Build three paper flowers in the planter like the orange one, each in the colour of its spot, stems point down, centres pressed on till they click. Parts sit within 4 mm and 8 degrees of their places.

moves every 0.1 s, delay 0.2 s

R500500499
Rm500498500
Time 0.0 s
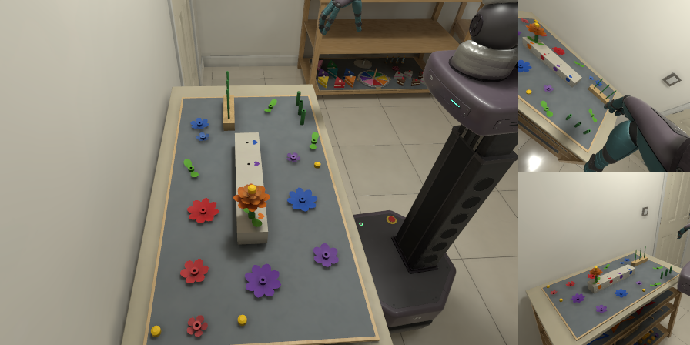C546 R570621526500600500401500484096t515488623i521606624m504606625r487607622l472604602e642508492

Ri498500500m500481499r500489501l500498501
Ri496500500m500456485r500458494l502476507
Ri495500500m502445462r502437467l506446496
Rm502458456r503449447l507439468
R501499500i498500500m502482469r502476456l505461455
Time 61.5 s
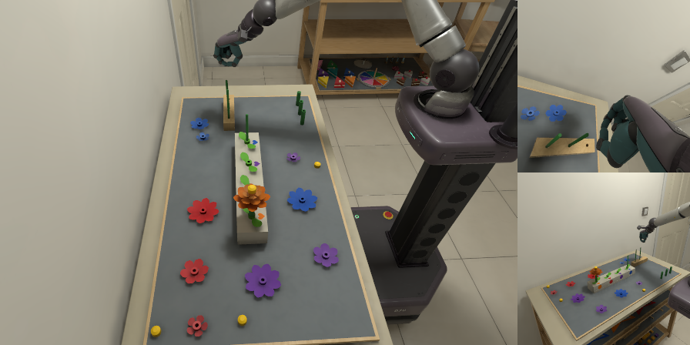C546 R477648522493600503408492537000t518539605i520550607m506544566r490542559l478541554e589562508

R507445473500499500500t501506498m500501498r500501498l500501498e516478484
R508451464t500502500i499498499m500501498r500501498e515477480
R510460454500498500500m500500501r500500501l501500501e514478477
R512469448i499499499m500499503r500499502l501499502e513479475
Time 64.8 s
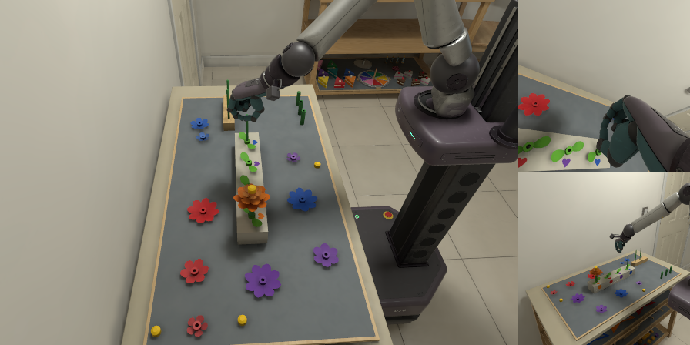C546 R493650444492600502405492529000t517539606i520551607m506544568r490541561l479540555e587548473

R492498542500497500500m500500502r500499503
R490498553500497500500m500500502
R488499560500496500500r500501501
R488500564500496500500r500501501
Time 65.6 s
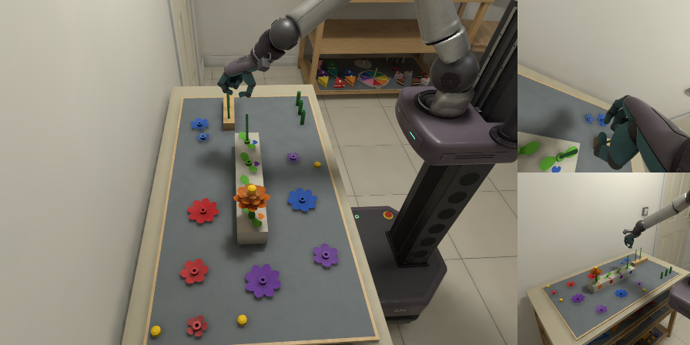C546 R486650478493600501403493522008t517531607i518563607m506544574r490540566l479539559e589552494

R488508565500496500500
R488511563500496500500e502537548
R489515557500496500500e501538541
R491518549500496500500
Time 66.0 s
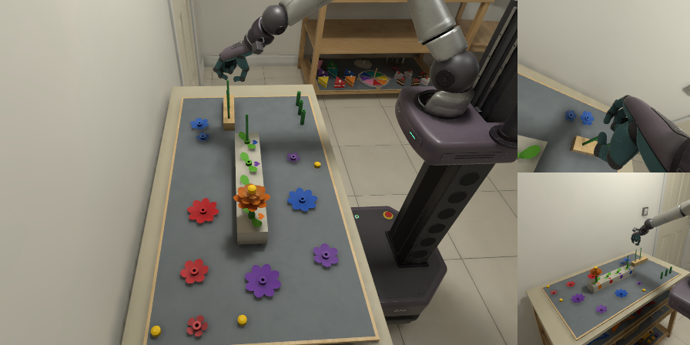C546 R481652499492600501402492517008t517531607i518563607m506544574r490540566l479539559e590560508

R493520537
R496520525
R498516512501499501500
R500510504
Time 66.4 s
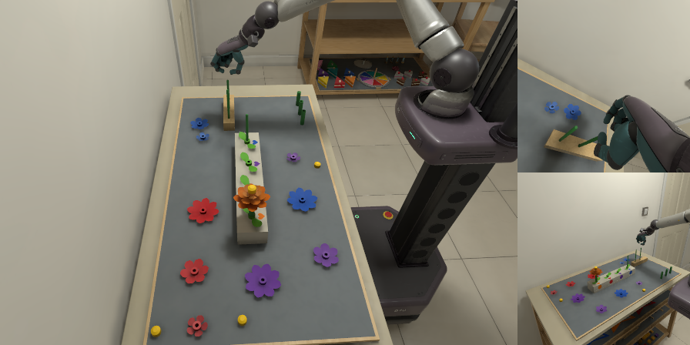C546 R477658518493600500401493513008t517531607i518563607m506544574r490540566l479539559e591574521

hold
R501501499500500500500
hold
hold
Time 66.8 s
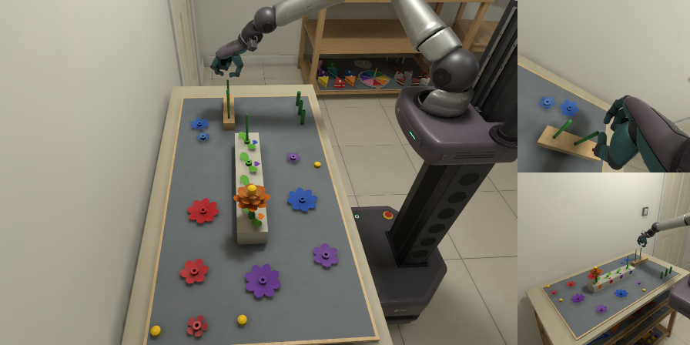C546 R477663521492600501401492512008t517531607i518563607m506544574r490540566l479539559e590578524

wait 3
R501499499
hold
R501499498
hold
hold
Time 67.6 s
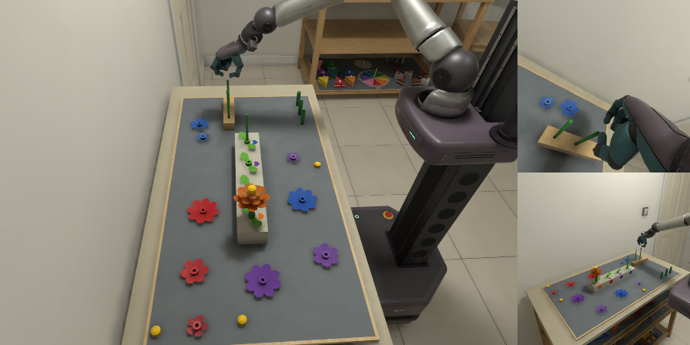C546 R476663521492600500401492512008t517531607i518563607m506544574r490540566l479539559e590578524

hold
R501503500
R501508501
R501513501
R501515501
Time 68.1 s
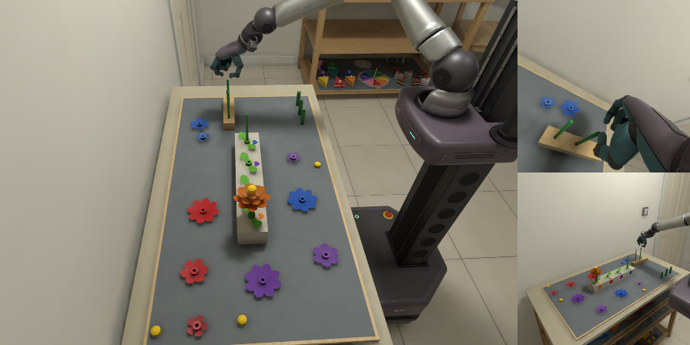C546 R476663521492600500401492512008t517531607i518563607m506544574r490540566l479539559e589578524

R502515500
R502513500501501501500
R502509500
R501505499
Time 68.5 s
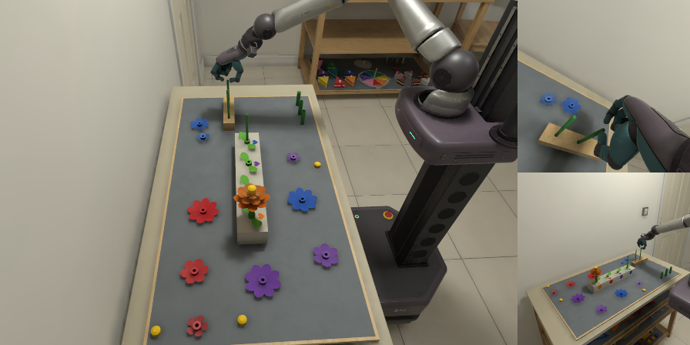C546 R477669522492600500401492512008t517531607i518563607m506544574r490540566l479539559e588581524

R501502499500500500500
R501501499
hold
hold
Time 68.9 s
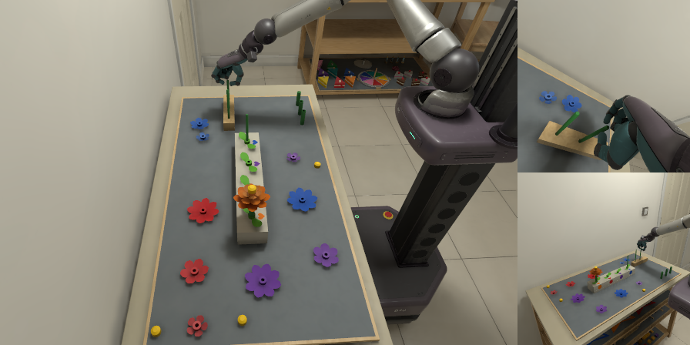C546 R477671522492600501401492512008t517531607i518563607m506544574r490540566l479539559e587581523

hold
Rt500505500i500495501
hold
hold
Ri501494500
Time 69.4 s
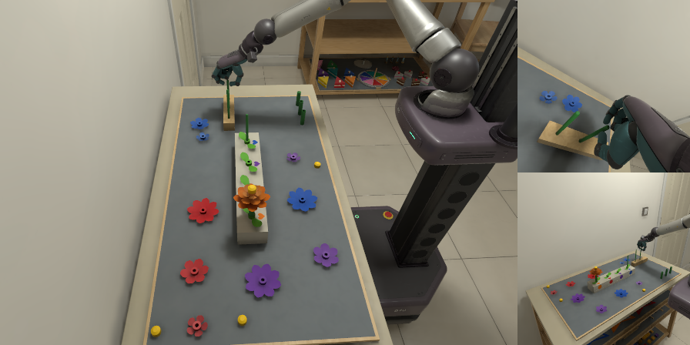C546 R477672522492600501401492512003t517534607i518560608m507544574r490540566l479539559e587581524

Ri501494500
Rt500498500i501494499
Rt500499499i500499498
Rt501503497i501498497m500500499r500500498l500500499
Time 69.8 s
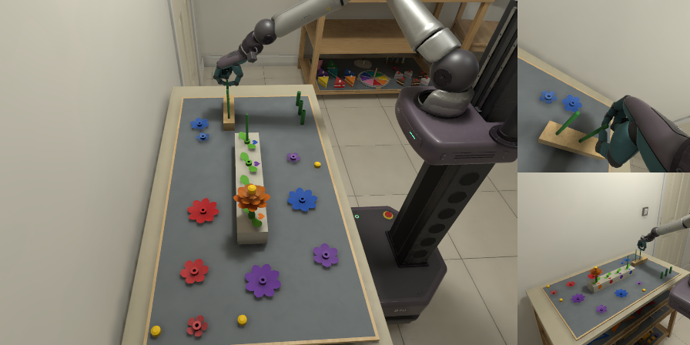C546 R477672522492600501401492512000t517535607i519555609m507544574r490540566l479539559e587581524

Rt501506496i501497497m500500497r500500497l501500497
hold
Rt501506498i501495498m500500497r500500497l501501497
Rm500500497r500500497l501501498
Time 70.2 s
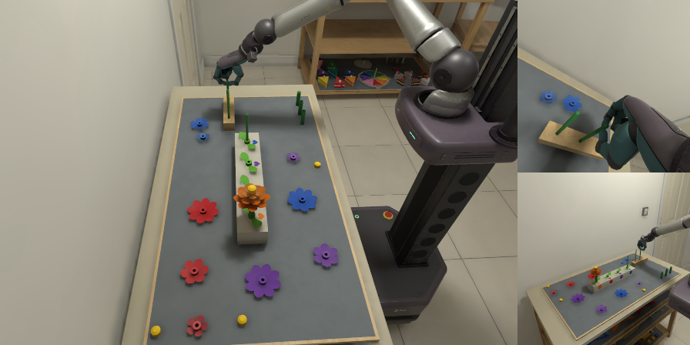C546 R477672522492600501401492512000t518536605i519554607m507544571r490540563l479539557e587581524

Ri500495498m500500497l500500498
Rm500500497r500500497l500500498
R501498499i500494498m500500497l500500498
R501497499
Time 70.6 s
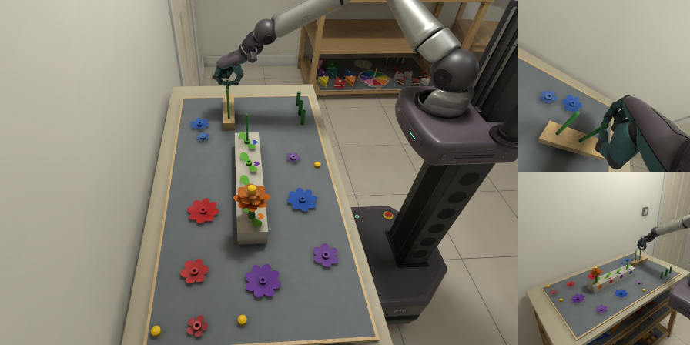C546 R477672522492600501401492512000t518536606i519554607m507544568r490540560l479540554e587581524

R501496499m500500497r500501498l500501498
R501494500
R501487500
R501478500t501506497m500501498r499501499l500501499e505492499
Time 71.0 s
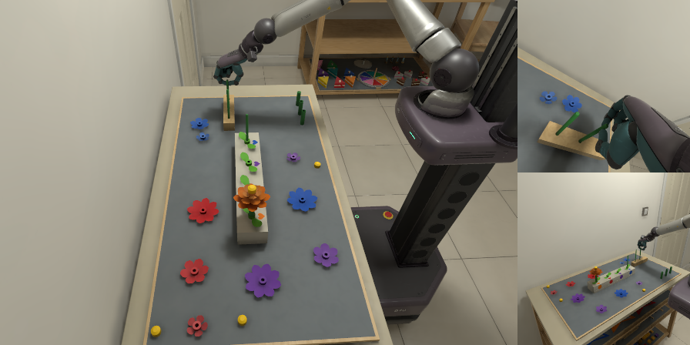C546 R477671522492600501401492512000t518536606i519553608m507544564r491541558l479541552e587580524

R501467499e508488498
R501456499e511485498
R501447499r500501499e513484497
R501441497t500506498i501494497e513482495
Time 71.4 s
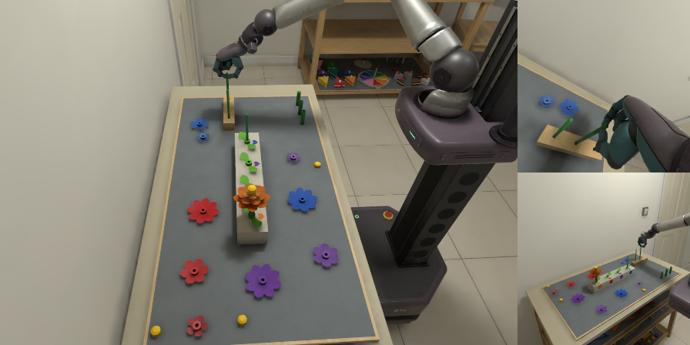C546 R477660522492600501401492512000t518537605i519552608m507545562r490542557l478542551e590576523

R502439493r500502499e513480493
R504441486500499500500e511479490
R504460487t500505498i501495497
R502480493
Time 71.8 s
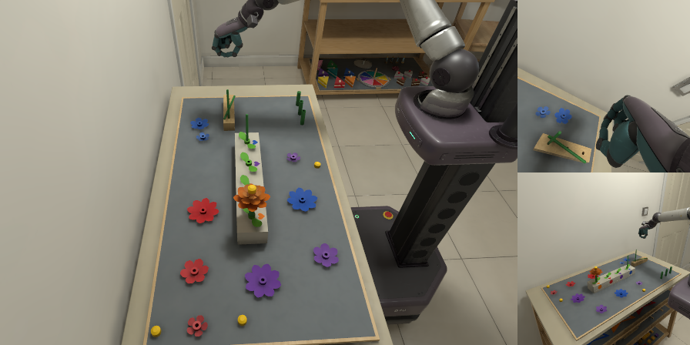C546 R477642520492600501401491512000t518539605i519551607m507545562r490543556l478542551e594571522

R501495498
hold
Rt500501500i500498499
Rm500500501r500499501l500500501
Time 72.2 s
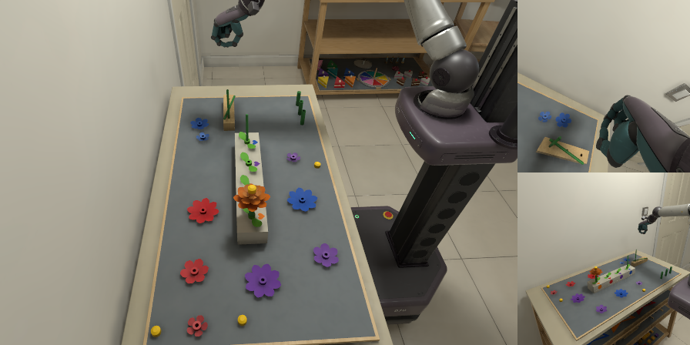C546 R477634518492600501401492511000t518539605i519551607m507545562r490543556l478542551e596567520

R501501497500502500500t500498501i500503500m500498503r500498503l501499503
R501505494500504500500t500494501i499509501m500500506r500498507
R501511489500507500500t500491502i499512500m500499510r500499505l500499504
R502519485500509500500t500493501r500499503l500499503
R502530480500513500500t500496500i499505500m499500506r500500502
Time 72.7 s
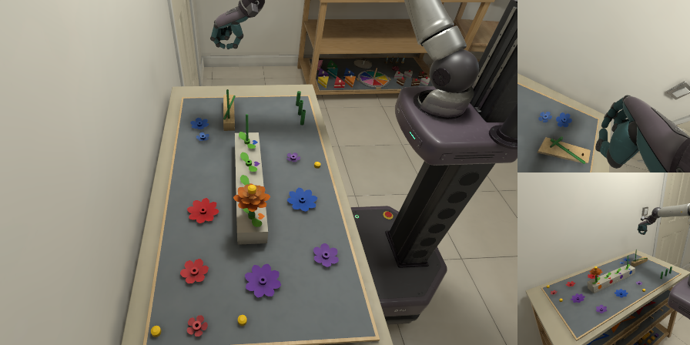C546 R477636516492600501402492516002t518534607i519559608m507544569r490541561l479540554e595566517

R502540478500514500500r500500502l500500502
R502544480501513500500r500500502l500500502
R502543485501510500500r500500502
R502537491500507500500r500500502l500500502e478502478
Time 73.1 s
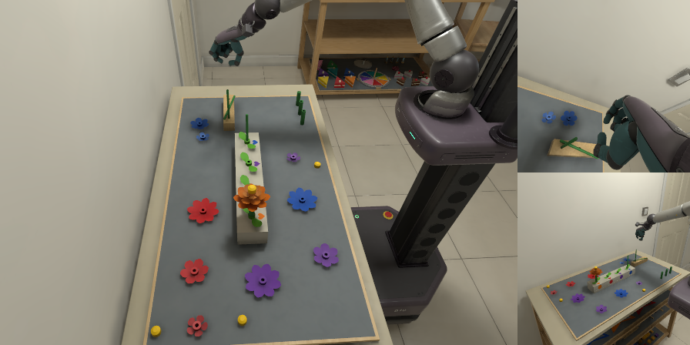C546 R478650509492600502405492531008t518530607i518564608m506544574r490541564l478540557e588562507

R501529495l501500501
R501519498r500499501
R501510499l501499501
R501504499
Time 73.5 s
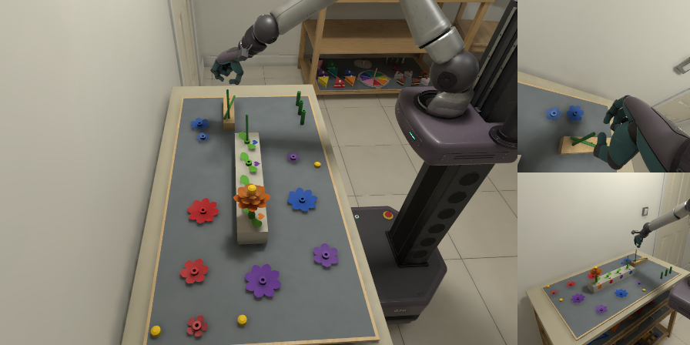C546 R478661507493600503407492537008t518530607i518564608m506544574r490541566l479540559e582563502

hold
hold
hold
hold
R501504501
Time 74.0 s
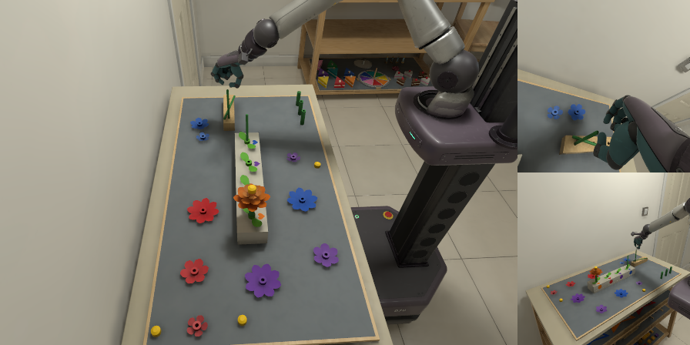C546 R478662507493600503407492537008t518530607i518564608m506544574r490540566l479539560e582563501

R501509501
R501514501
R501515501
R501516501
R501514500
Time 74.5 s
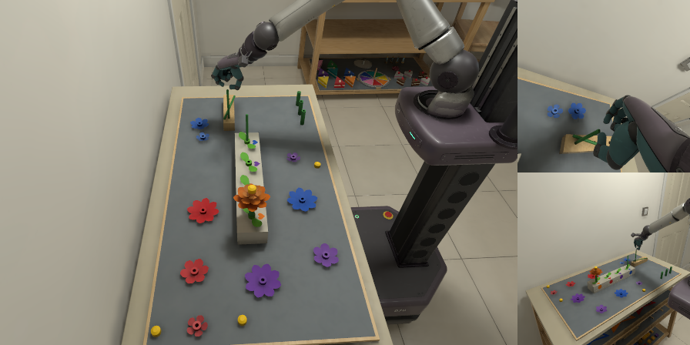C546 R478665507493600503407492537008t518530607i518564608m506544574r490540566l479539560e580564501

R501511500
R501506500
hold
hold
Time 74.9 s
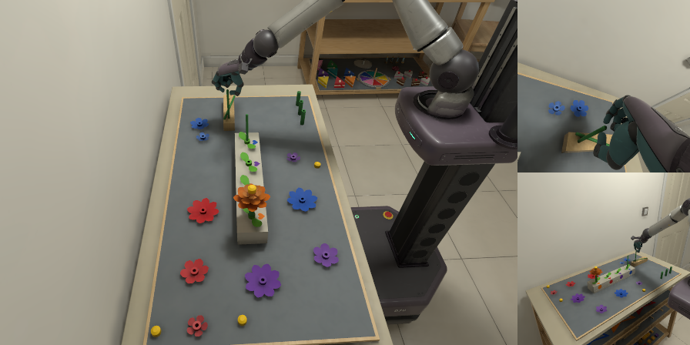C546 R478671507493600503407492537008t518530607i518564608m506544574r490540566l479539560e577566500

hold
R501500499
R501500498
hold
R501499499
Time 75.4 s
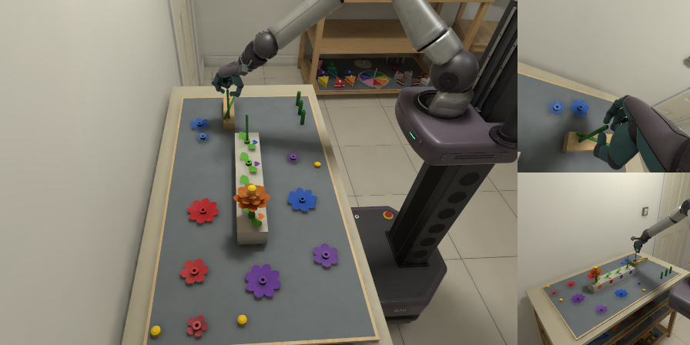C546 R478672507493600503407492537008t518530607i518564608m506544574r490540566l479539560e577567500

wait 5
R501499501
hold
hold
hold
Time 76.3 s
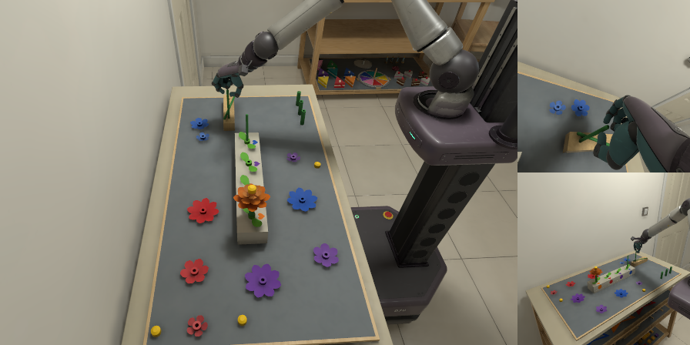C546 R478672507493600503407492537008t518530607i518564608m506544574r490540566l479539560e577567500

R500500500
R500500501
hold
R501499501
hold
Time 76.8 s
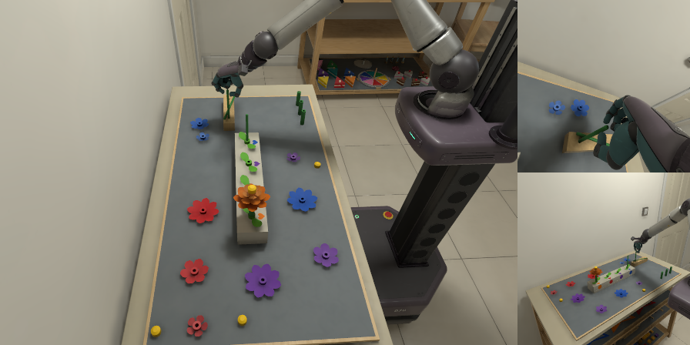C546 R477672507493600503407492537008t518530607i518564608m506544574r490540566l479539560e577567500

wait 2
Rt500505500i501495500
hold
Ri501495500
Rt500502500i500495500
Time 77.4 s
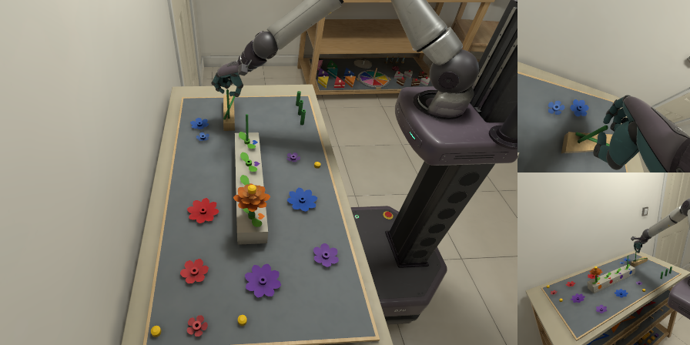C546 R477672508493600503407492537005t518532607i518562608m506544574r490540566l479539560e577567500

Ri500495500
Rt500501500i500495500
Rt500502500i501495500
Rt500503500
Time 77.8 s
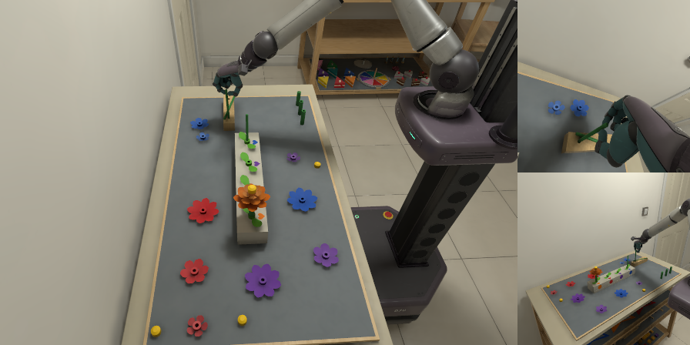C546 R477672508493600503407492537000t518536607i519556608m506544574r490540566l479539560e577567500

Rt500503500i500497499
Rt500504499
Rt500505500
Rt500500499
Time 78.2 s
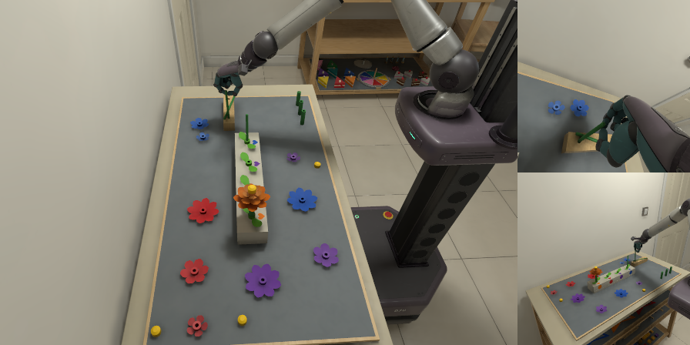C546 R477672508493600503407492537000t518538607i519552608m506544574r490540566l479539560e577567500

Rt501502498i501496498m500500499r500500499l500500499
Rt501504497i501494497m500500497r500500497l500500498
Rt501506497i502493496l501500497
Rt500504498i501496498m500500497r500500497
Rt500503499i500497499m500500497r500500497l501501497
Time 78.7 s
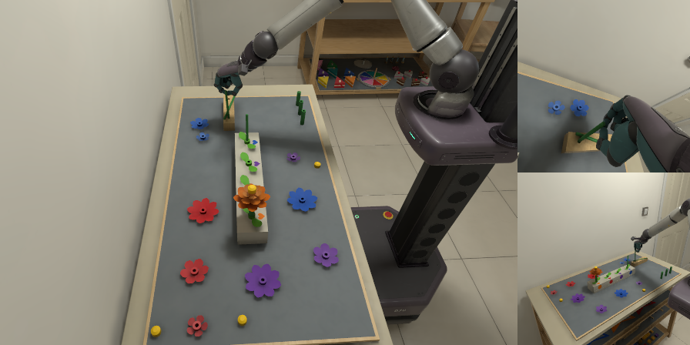C546 R477672508493600503407492537000t518540606i519550608m506544572r490540564l479539558e577567500

R501498499i498497498m500500497r500500497
Ri499498498m500500497
Rr500501498l500501499
hold
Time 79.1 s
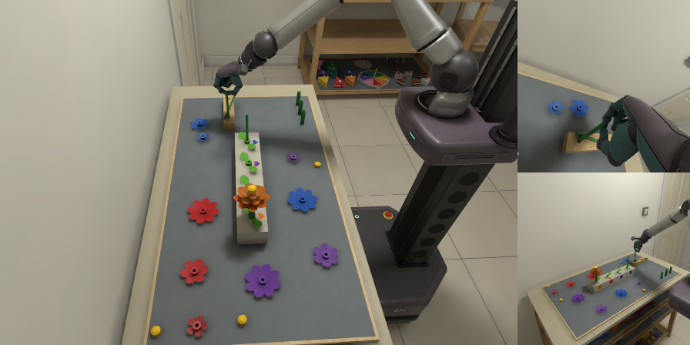C546 R477672508493600503407492537000t517540606i520551608m506544569r490540561l479540555e577567501

hold
Rt500502499i500499499r499501500
Rt500497500i499504500m500500502r500500502l500500502
Rt500492501i499510500m500501504r500498503l501498503
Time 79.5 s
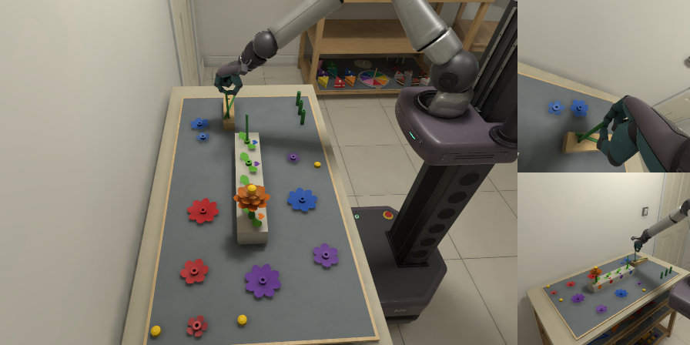C546 R477671508493600503407492537000t517540606i519551608m506544567r490541560l479541554e577567501

Rt500491502i498511500m500501504r500498504l501498503
Rt500493500m500501503l500499504
Rm500500502r500500502
hold
